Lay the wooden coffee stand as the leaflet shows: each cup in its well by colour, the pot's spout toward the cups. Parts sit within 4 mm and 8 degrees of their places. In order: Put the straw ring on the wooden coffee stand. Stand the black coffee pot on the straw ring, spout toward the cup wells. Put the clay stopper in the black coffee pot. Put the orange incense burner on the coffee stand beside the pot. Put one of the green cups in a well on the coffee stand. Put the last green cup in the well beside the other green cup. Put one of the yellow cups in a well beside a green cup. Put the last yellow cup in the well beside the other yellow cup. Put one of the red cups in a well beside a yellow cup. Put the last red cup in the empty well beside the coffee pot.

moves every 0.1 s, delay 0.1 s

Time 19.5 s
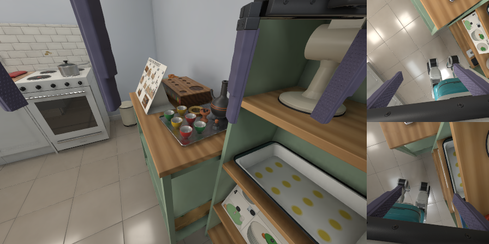C532 R531528298500600500600500501128e593488266 L452522295500600500600500500128e397478250 E500532

hold
E490495
E465483
E432467
E402453
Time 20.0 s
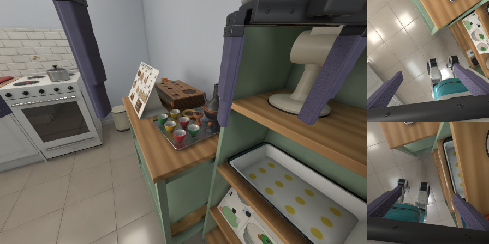C530 R525529301500600500600500509128e590489274 L447523291500600500600500508128e396479242 E495530

E385444
E385444
E402452
E434468
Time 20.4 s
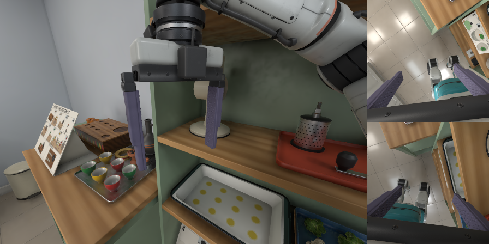C516 R488534306500600500584500554128e558494312 L424527262500600500584500554128e401484194 E468517

hold
hold
hold
hold
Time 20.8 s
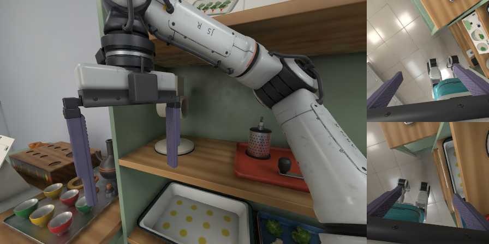C512 R476536304500600500574500567128e543496322 L419529249500600500574500567128e409486179 E458512

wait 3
B500500503
B500500510
B500500518
B500500527
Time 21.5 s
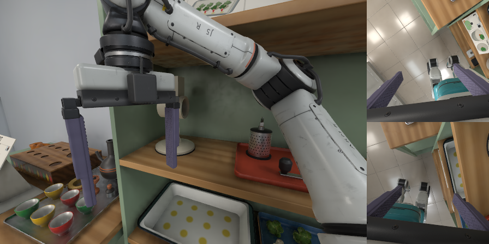C511 R475536304500600500574500568128e543496322 L419529249500600500574500567128e409486179 E458512

B500500535
L500500499 B500500543
R499500500 B500500550
B500500556
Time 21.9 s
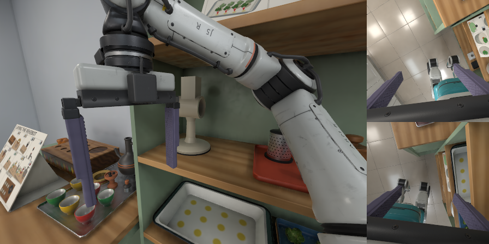C511 R475536304500600500574500568128e543496322 L419529249500600500574500567128e409486179 E458512

B500500562
R500500499 B500500567
L499500499 B500500571
B500500575
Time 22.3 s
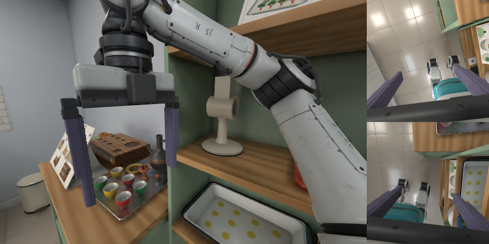C511 R475536304500600500574500567128e543496322 L419529249500600500574500567128e409486178 E458512

B500500578
B500500579
B500500579
B500500579
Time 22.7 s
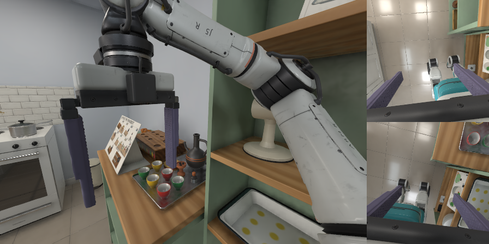C511 R475536304500600500574500568128e543496322 L419529249500600500574500567128e408486178 E458512

R499500500 B500500578
B500500576
R500500500 B500500573
B500500569
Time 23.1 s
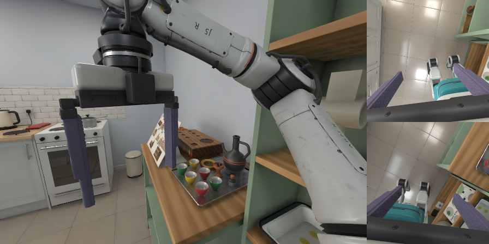C511 R475536304500600500574500568128e542496322 L419529249500600500574500567128e409486178 E458512

B500500564
B500500558
B500500551
R501500500 L501500501 B500500545
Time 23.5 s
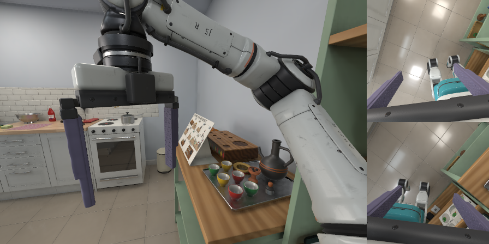C511 R475536304500600500574500568128e542496322 L419529249500600500574500567128e409486178 E458512

B500500538
B500500530
B500500521
B500500512
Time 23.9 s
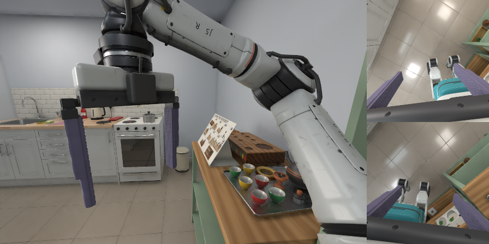C511 R475536304500600500574500568128e543496322 L419529249500600500574500567128e409486179 E458512

R501500501 L500500501
B503500499
B508500495
B514500492
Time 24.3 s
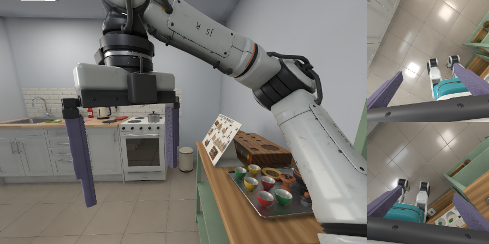C511 R475536304500600500574500568128e543496322 L419529249500600500574500567128e408486179 E458512

B519500488
B525500485
B530499483
B534499480
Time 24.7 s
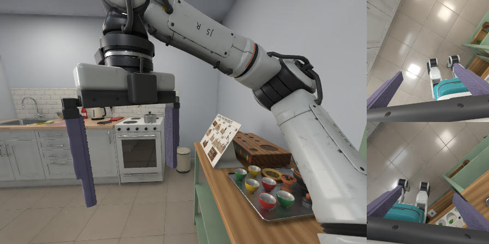C511 R475536304500600500574500568128e543496322 L419529249500600500574500567128e408486179 E458512

L500500501 B538499476
B543499473
B547499471
B551499469
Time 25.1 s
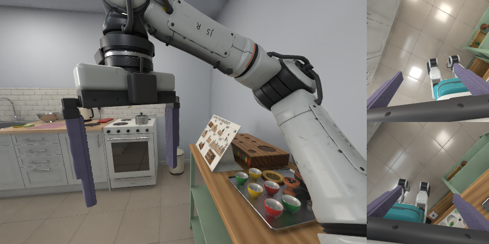C511 R475536304500600500574500568128e543496322 L419529249500600500574500567128e408486179 E458512

B555498467
B559498465
B561498463
B564498461
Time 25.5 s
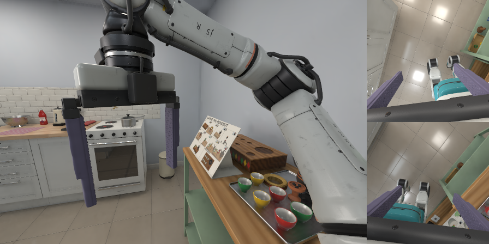C511 R475536304500600500574500568128e543496322 L419529249500600500574500567128e409486179 E458512

R501500500 B566497460
B568497458
B570497457
B571498457
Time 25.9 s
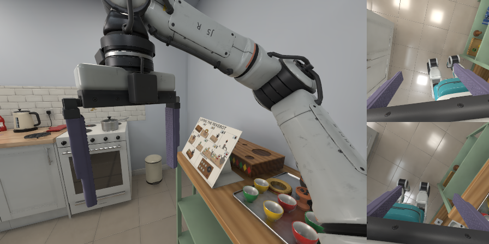C511 R476536304500600500574500568128e543496322 L419529249500600500574500567128e409486179 E458512

B571498457
B572497456
B572497456
B572497456
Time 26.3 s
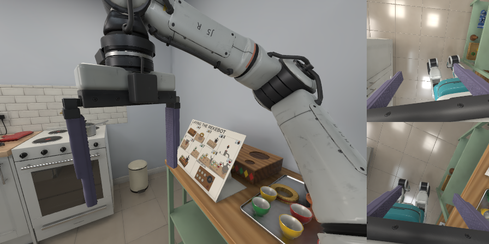C511 R476536304500600500574500568128e543496322 L419529249500600500574500567128e409486179 E458512

B571497457
B569497458
B567497459
B566498460
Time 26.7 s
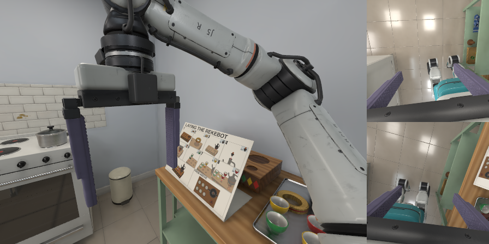C511 R476536304500600500574500568128e543496322 L419529249500600500574500567128e409486179 E458512

B564498461
B561498463
B557498465
B554498467
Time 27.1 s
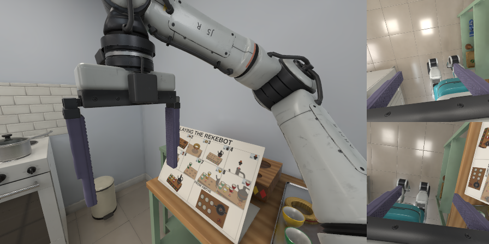C511 R476536304500600500574500568128e543496322 L419529249500600500574500567128e409486179 E458512

B551498469
R500500500 B547499472
B542499474
B537499477
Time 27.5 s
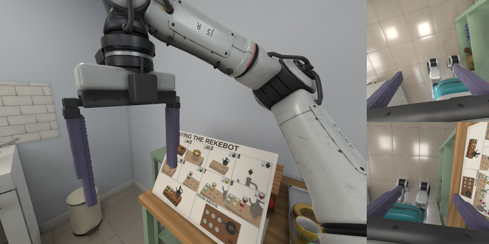C512 R476536304500600500574500568128e543496322 L419529249500600500574500567128e409486179 E458512

B533500480
B528500483
R499500499 B523500486
B518500489
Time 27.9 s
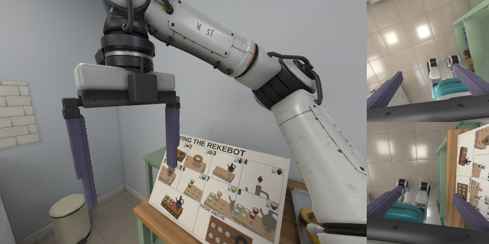C512 R476536304500600500574500568128e543496322 L419529249500600500574500567128e409486179 E458512

B513500492
B507500495
hold
B500500496
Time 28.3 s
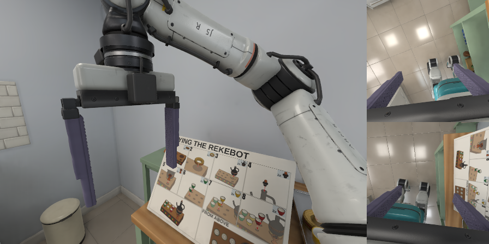C512 R475536304500600500574500568128e543496322 L419529249500600500574500567128e409486179 E458512

B500500491
B501500485
B501500479
R501500500 B500500473
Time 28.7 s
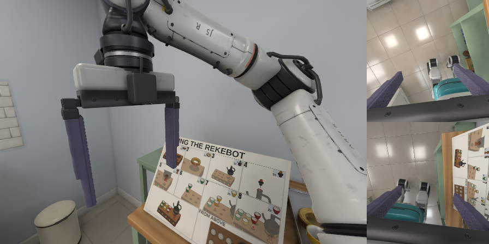C511 R475536304500600500574500568128e543496322 L419529249500600500574500567128e409486179 E458512

B500500467
B500500462
R500500501 L500500501 B500500457
B500500452
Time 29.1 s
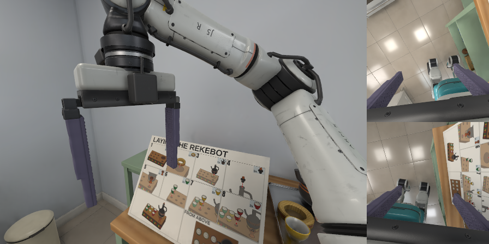C511 R476536304500600500574500568128e543496322 L419529249500600500574500567128e409486179 E458512

B500500448
B500500443
B500500439
B500500435
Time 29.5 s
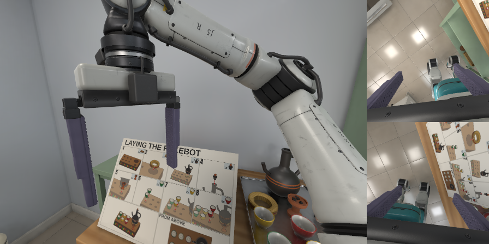C511 R476536304500600500574500568128e543496322 L419529249500600500574500567128e409486179 E458512

B500500432
R501500500 B500500428
B500500426
B500500423
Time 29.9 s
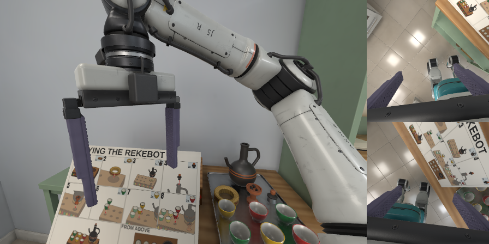C511 R476536304500600500574500568128e543496322 L419529249500600500574500567128e409486179 E458512

B500500421
B500500420
B500500419
B500500417
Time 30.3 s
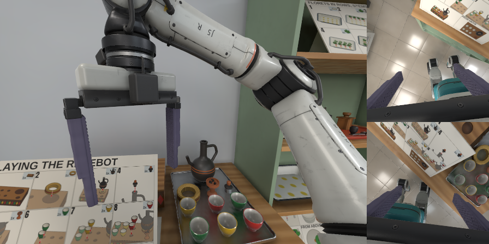C511 R476536304500600500574500568128e543496322 L419529249500600500574500567128e409486179 E458512

B500500416
L501500501 B500500417
B500500418
L500500500 B500500418
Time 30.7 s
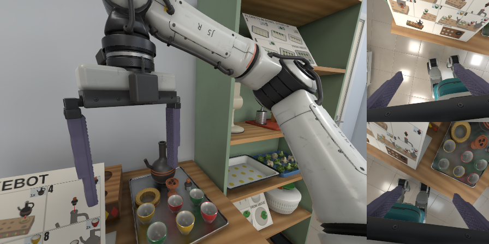C511 R476536304500600500574500568128e543496322 L419529249500600500574500567128e409486179 E458512

B500500419
B500500421
B500500424
B500500426
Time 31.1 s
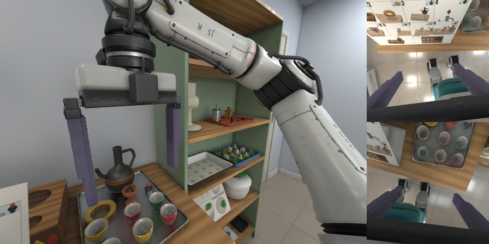C511 R476536304500600500574500568128e543496322 L419529250500600500574500567128e409486179 E458512

B500500428
B500500431
B500500435
B500500439
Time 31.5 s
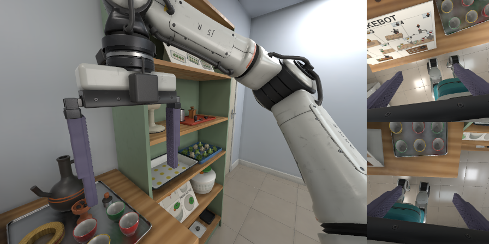C511 R476536304500600500574500568128e543496322 L419529249500600500574500567128e409486179 E458512

L500500499 B500500443
B500500448
B500500452
R499500500 B500500457
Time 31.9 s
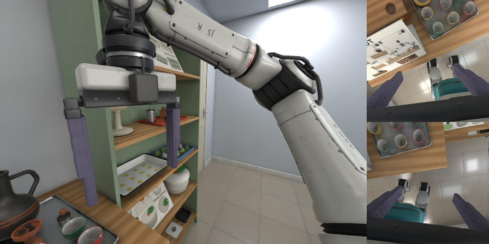C511 R476536304500600500574500568128e543496322 L419529249500600500574500567128e409486179 E458512

B500500462
B500500468
B500500473
B500500478
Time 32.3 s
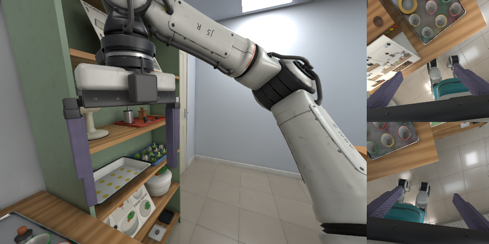C511 R476536304500600500574500568128e543496322 L419529249500600500574500567128e409486179 E458512

B500500484
R499500499 L499500499 B500500491
B500500496
hold
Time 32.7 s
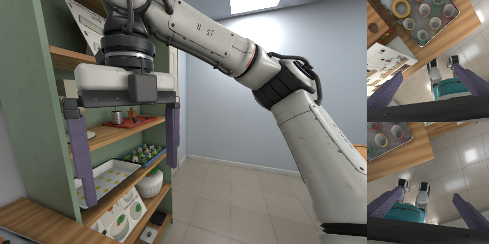C511 R475536304500600500574500568128e543496322 L419529249500600500574500567128e409486179 E458512

hold
hold
R500496500e500496500 L500496500e500496500
R500489500e500489500 L500489500e500489500
R500482500e500482500 L500482500e500482500
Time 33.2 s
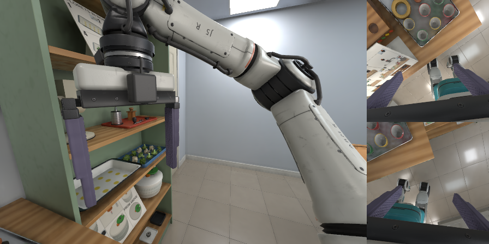C511 R475536304500600500574500567128e543496322 L419529249500600500574500567128e409486179 E458512

R500477500e500479499 L500477500e501479501
R500474500e499478499 L500474500e501479502
R500477500e499479500 L500478500e500479501
R500479500e500479500 L500479500e500479500
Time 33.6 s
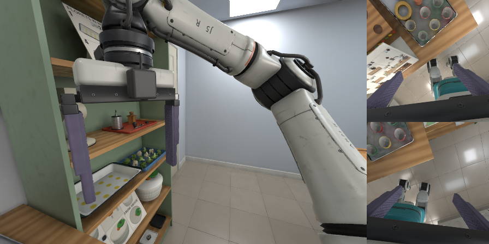C511 R475534304500600500574500567128e542495322 L419527249500600500574500567128e409486179 E458512

R500480500e500480500 L500479500e500479500
R500480500e500480500 L500479500e500480500
R500481500e500480500 L500481500e500480500
R500484500e501481501 L500484500e499481499
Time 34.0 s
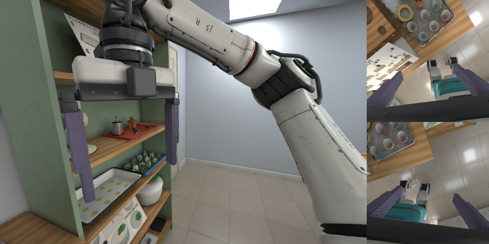C511 R475534304500600500574500568128e542495322 L419527249500600500574500567128e409486179 E458512

R500490500e502485502 L500490500e498484498
R500496500
hold
hold
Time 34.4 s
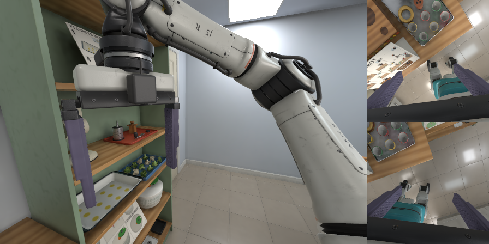C511 R475536304500600500574500568128e543496322 L419530249500600500574500567128e408486179 E458512

hold
hold
E504501
R500500500 E521506
E548514
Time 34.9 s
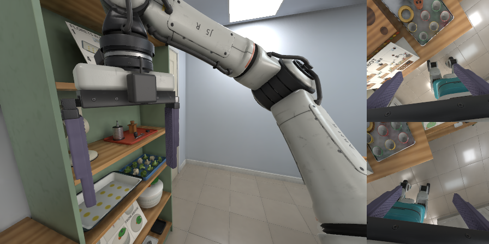C512 R475536304500600500574500567128e543496322 L419529249500600500574500567128e408486179 E458512

E579524
E608533
E631539
E646544
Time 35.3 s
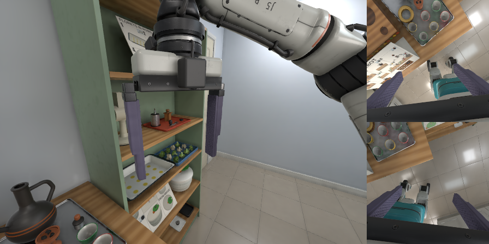C517 R498534306500600500590500543128e568494304 L428527270500600500591500543128e398484206 E475517

E653546
E650545
E638541
E618535
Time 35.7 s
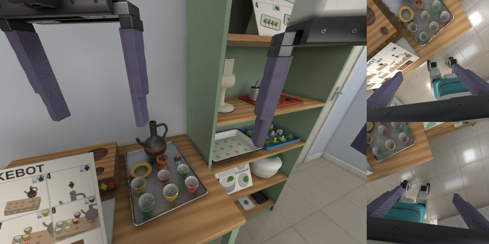C528 R545530288500600500598500479128e598490244 L468523303500600500598500478128e404480271 E513528

E590527
E556517
hold
hold
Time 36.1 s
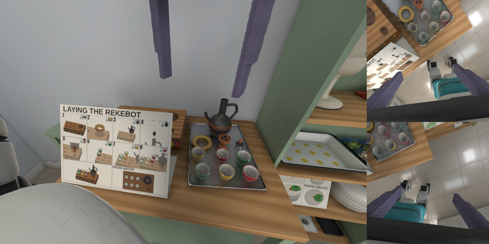C535 R565527262500600500579500439128e595487199 L502521308500600500579500439128e431477307 E538536

hold
hold
hold
hold
R505497496501501499500 L502508506500501500500e502506509
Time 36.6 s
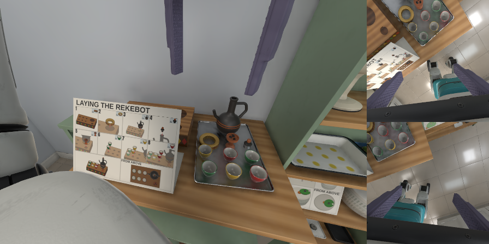C536 R566527260500600500577500436128e593487195 L504520308500600500577500436128e433477309 E540537

R511495490502502499500 L505517514e503512517
R521501483503504498500 L508526522500503500500e503515519
R530509477503505496500 L510533528501505499495
R536514474505507495500 L511537531502505499500
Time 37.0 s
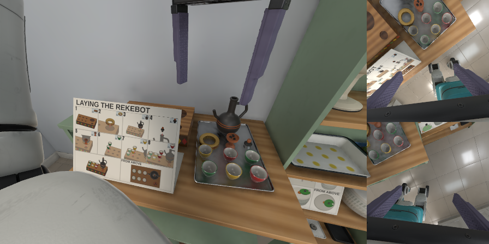C536 R573527254503600504574500433128e596489189 L507529315500600500574500433128e435481315 E540537

R540517474506509494500e513523460 L512540532502506499492
R543521475505509493500e510525461 L512541533501507498500
R543523477505509493500e509528464 L511540534502507498491
R539525480505508494500e507530468 L511540534502508498500
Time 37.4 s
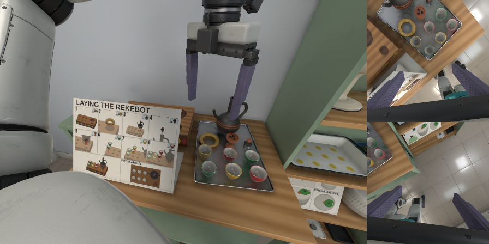C536 R591535243513598511565500424128e601499172 L512547330502600502567500426115e436489323 E540537

R533526482504507494500 L512541532502508498500
R522524487 L511541532502508498500e506518513
R511520494500502498500 L510541533502508498500e506517512
R504512498 L510541533502508497500e507519512
